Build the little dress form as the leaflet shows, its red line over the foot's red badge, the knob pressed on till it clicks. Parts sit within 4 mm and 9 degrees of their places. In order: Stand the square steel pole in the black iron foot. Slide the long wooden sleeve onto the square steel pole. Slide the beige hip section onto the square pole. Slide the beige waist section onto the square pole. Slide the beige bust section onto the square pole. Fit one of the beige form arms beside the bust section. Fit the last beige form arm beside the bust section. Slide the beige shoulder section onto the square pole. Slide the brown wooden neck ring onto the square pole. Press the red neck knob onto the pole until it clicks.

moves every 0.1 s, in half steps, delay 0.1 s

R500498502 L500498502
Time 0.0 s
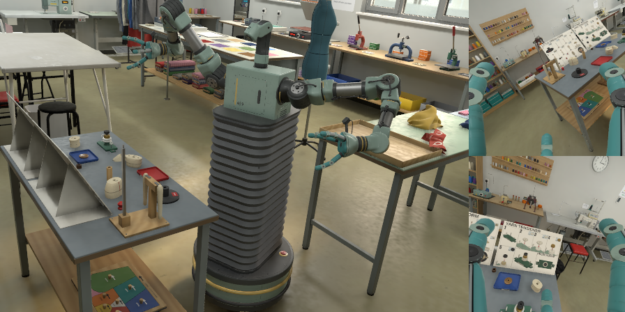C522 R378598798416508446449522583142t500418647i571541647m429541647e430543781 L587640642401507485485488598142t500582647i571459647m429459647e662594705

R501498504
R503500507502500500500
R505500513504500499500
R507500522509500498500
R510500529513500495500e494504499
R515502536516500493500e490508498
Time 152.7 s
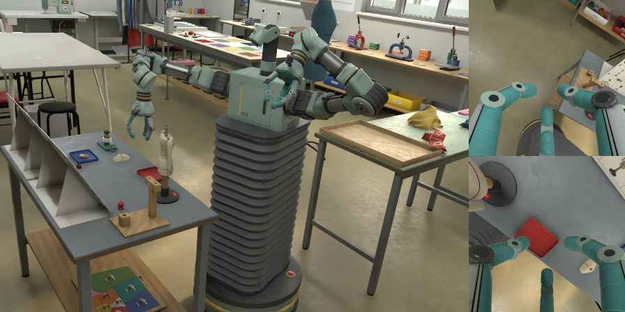C522 R413663694496600493424501565053t500465647i530518647m470518647e404600767 L538591603459576450413451496032t500524646i521488646m479488646e617584612

R465610527505540495500
R472602525505536495500
R477588520505532497500e496528489
R485564513502524498500
R490540508502516498500
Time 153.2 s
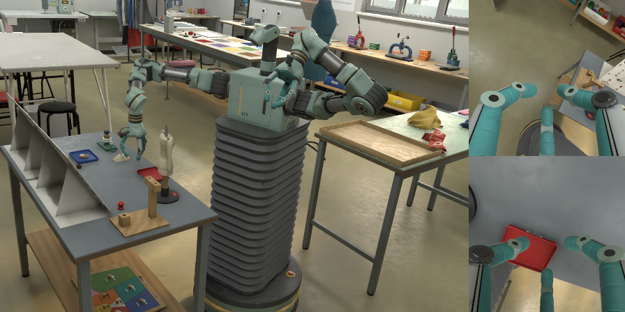C522 R405688700500600499447500585053t500465647i530518647m470518647e403610769 L538591603459577450413451496032t500524646i521488646m479488646e617584612

R497518505500508500500
hold
hold
hold
B501498496
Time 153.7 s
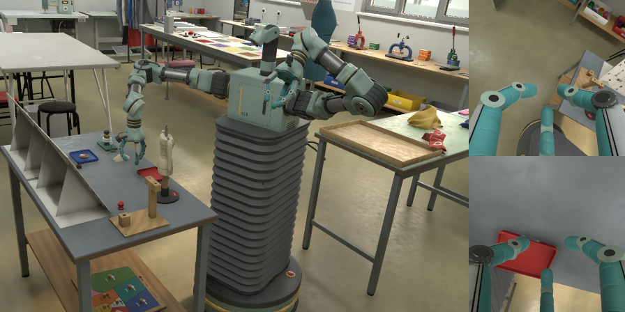C522 R404694701500600500454500589053t500465647i530518647m470518647e402612768 L538591603459577450413451496032t500524646i521488646m479488646e617584612

B504493483
B509486465
B512480449
B515476439
B516474434
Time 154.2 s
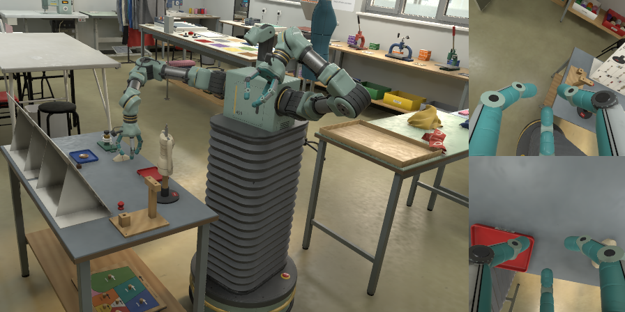C522 R394693717500600500464500593053t500465647i530518647m470518647e400612781 L517591604453576456413451506032t500524646i521488646m479488646e600584606

B515474436
B512477444
B509484459
B506491476
hold
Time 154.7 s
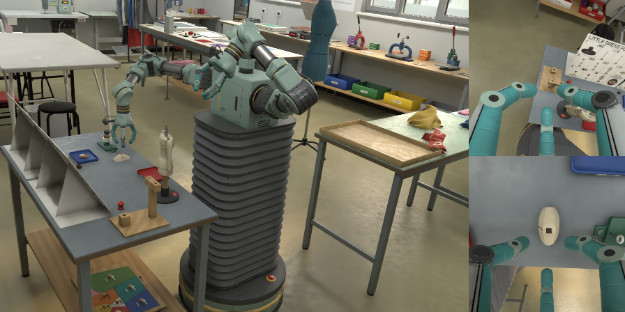C522 R381694749500600499483501599053t500465647i530518647m470518647e401612812 L478591615446577465416451523032t500524646i521488646m479488646e559584599

hold
hold
hold
hold
hold
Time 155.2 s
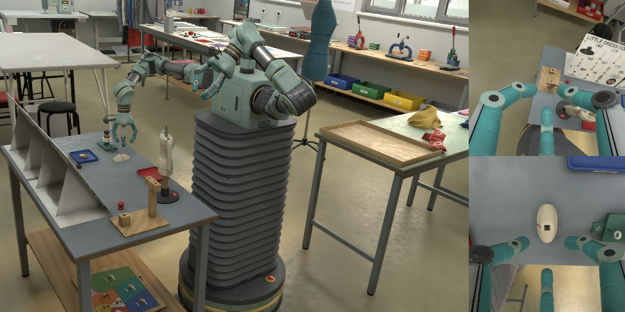C522 R382693749500600500484500599053t500465647i530518647m470518647e401612813 L479591614446576466416451523032t500524646i521488646m479488646e556584598

hold
hold
hold
R504516501
R505536503
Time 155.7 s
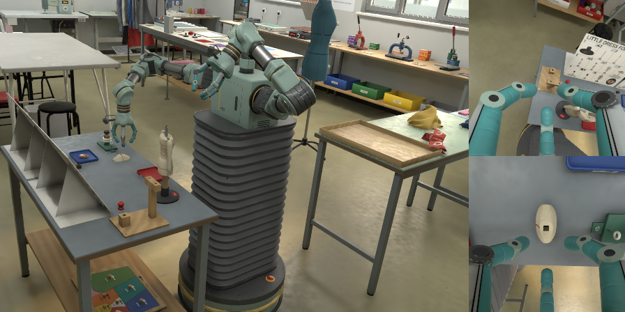C522 R381694749500600500484500599053t500465647i530518647m470518647e401612813 L478591614446577465416451523032t500524646i521488646m479488646e556584598

R505554505
R503558503
R503554503
R504544501
R502532500
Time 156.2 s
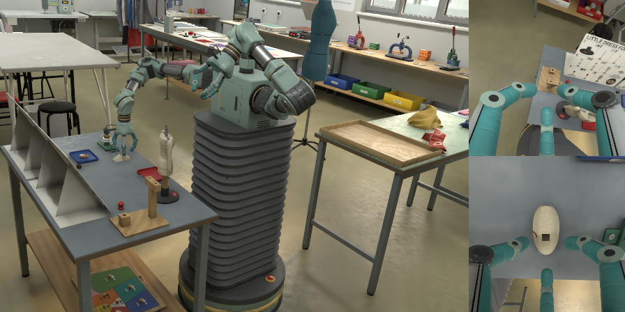C522 R382706750500600500484500599053t500465647i530518647m470518647e400616811 L478591614446577465416451523032t500524646i521488646m479488646e556584598

R502526500
R502516500
hold
hold
hold
Rt500505500i496497500m504497500
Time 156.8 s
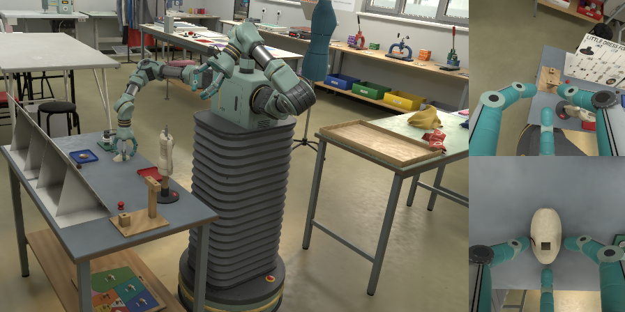C522 R382711750500600500484500599053t500465647i530518647m470518647e399619810 L478591614446577465416451523032t500524646i521488646m479488646e556584598

hold
Rt500505500i496497500m504497500
Rt500505500i496498500m505498500
Rt500505500i496498500m505498500
Rt500505500i496498500m504498500
Rt500500499i499500500m504497500
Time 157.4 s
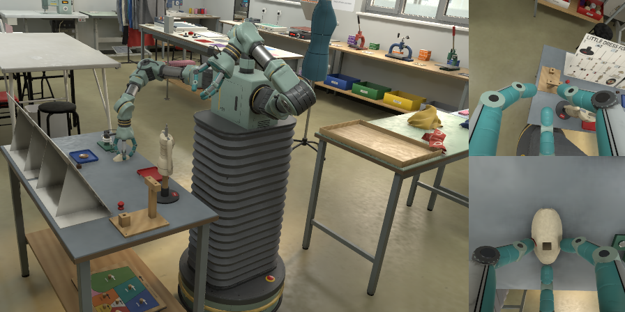C522 R382711750500600500484500599039t500473647i524514647m476514647e399619810 L478591614446577465416451523032t500524646i521488646m479488646e556584598

Rt500501500i499499500m501499500
Rt500505499i494496498m505497498
Rt500507498i492495497m507496497
hold
Rt500507498i492495497
Rt500506498i492494497
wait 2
R502480500
R504460499
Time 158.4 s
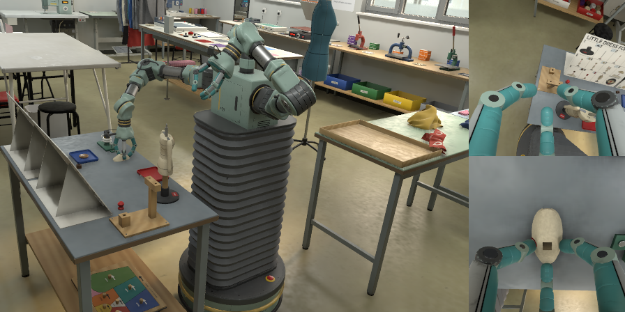C522 R382711750500600500484500599034t500475647i523514647m479512646e399619810 L478591614446577465416451523032t500524646i521488646m479488646e556584598

R515436487500494500500
R529422471500486500500
R543414452500476500500
R554412440500470500500e484456462
R562412434502466500500
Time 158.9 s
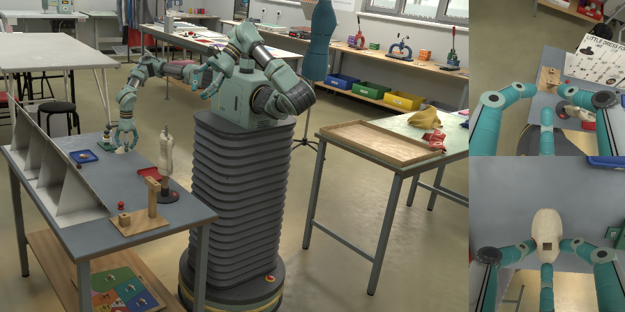C522 R386698745500600500476500597034t500475647i523514647m480512646e399614810 L478591614446576465416451523032t500524646i521488646m479488646e556584598

R564412432502466500500i493493497m505498498
R564412432500468500500
R564412432500468498500
R564412432500468498500
R564414432500466498500
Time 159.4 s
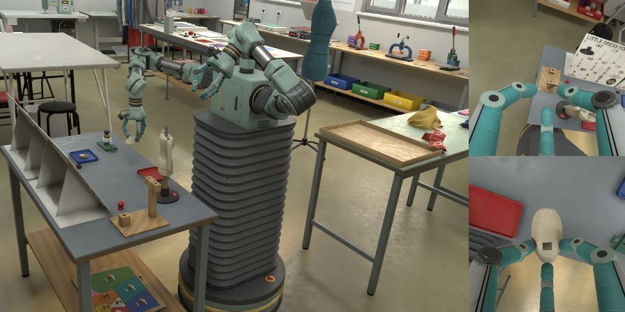C522 R400678729499600500451500587034t500475647i523513647m480512646e395603798 L478591614446577465416451523032t500524646i521488646m479488646e556584598

R566414433500466500500
R566414433500466500500
R564416430500468500500
R564416430500468498500
R564418430500466498500
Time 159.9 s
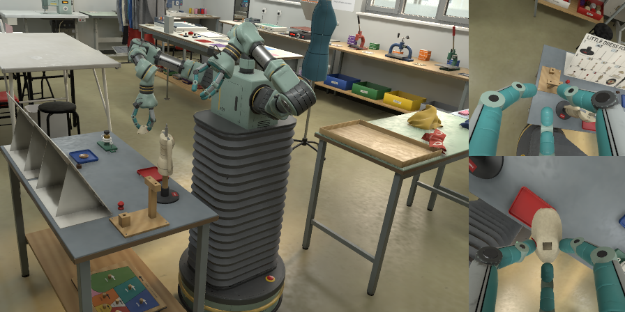C522 R415658713499600500430499571034t500475647i523513647m480512646e394589779 L478591614446577465416451523032t500524646i521488646m479488646e556584598

R566418431500466500500e523438415
R567420429498466500500e531438415
R569420429498468500500
R569424427500468498500
R569426427500468500500i492493496m504498499
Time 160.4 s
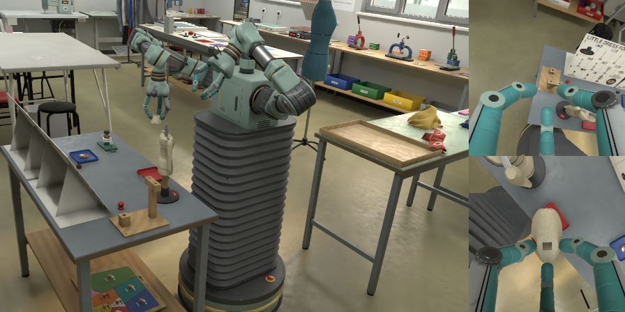C522 R430639696499600500413499550034t500475647i523513647m480512646e400575759 L478591614446577465416451523032t500524646i521488646m479488646e556584598

R572432424500466500500
R572440424500466500500
R569464427498470498500
R561488438498474498500
R540510460498480500500
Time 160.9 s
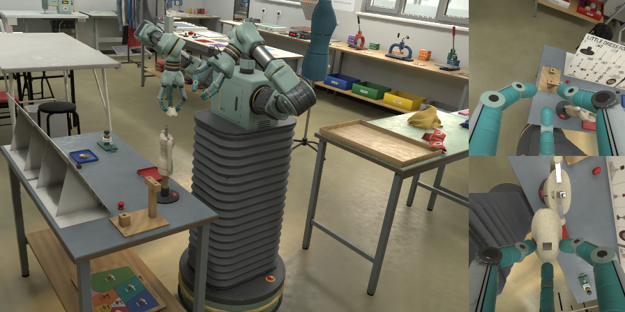C522 R445626680499600501404499527034t500475647i523513647m480512646e412565738 L478591614446577465416451523032t500524646i521488646m479488646e556584598

R518520481500486500500
R504516499
R501508504498498500500
hold
hold
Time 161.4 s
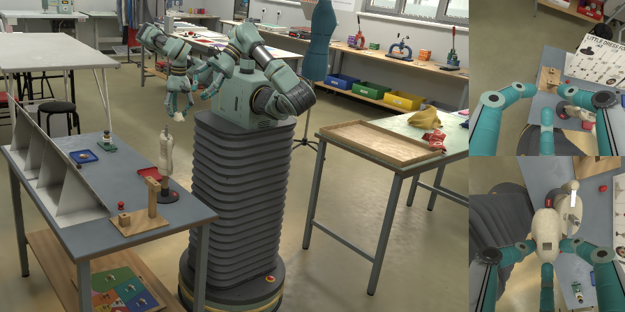C522 R452628672500600501401500515034t500475647i523513647m480512646e415566731 L478591614446577466416451523032t500524646i521488646m479488646e556584598

Rm503498499
hold
hold
R499498506
hold
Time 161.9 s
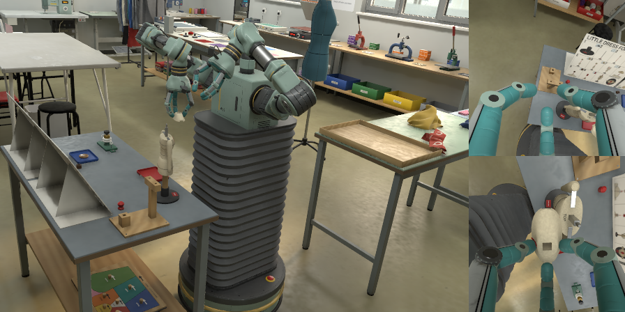C522 R452628672500600500401500515034t500475647i523513647m480512646e414566731 L479591614446576466416451523032t500524646i521488646m479488646e556584598

R499498506
hold
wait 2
R485500493502502500500
R471502481
R459504471503504503500
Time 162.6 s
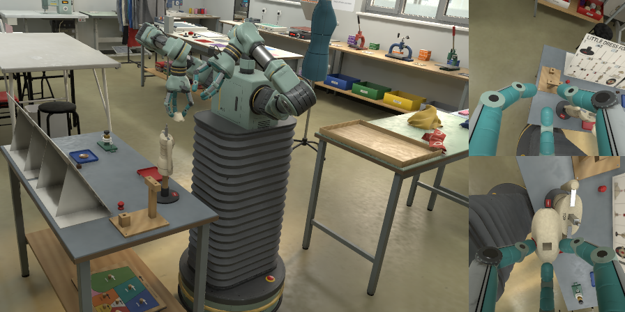C522 R451628672500600500401500515034t500475647i523513647m480512646e414567732 L479591614446576466416451523032t500524646i521488646m479488646e556584598

R456506468
R463508473
R475508484500502502500
R489512495
R496514501
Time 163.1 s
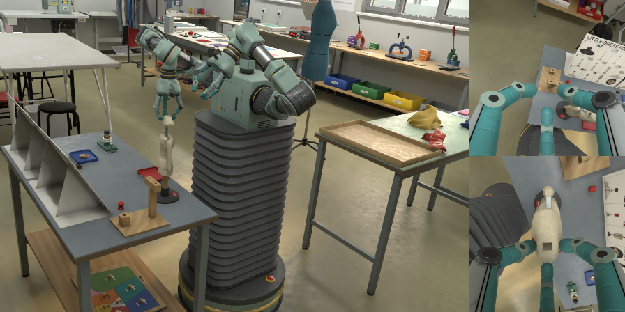C522 R443630666499600502402498517034t500475647i523513647m480512646e415568728 L478591614446577466416451523032t500524646i521488646m479488646e556584598

R500518502
R500518502
R502520502
R501520504
R501518504
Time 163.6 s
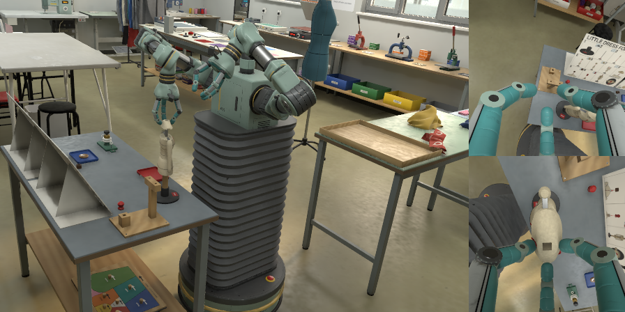C522 R442635665498600502402498518034t500475647i523513647m480512646e414571727 L478591614446576466416451523032t500524646i521488646m479488646e556584598

R501516504
R501510504
hold
hold
hold
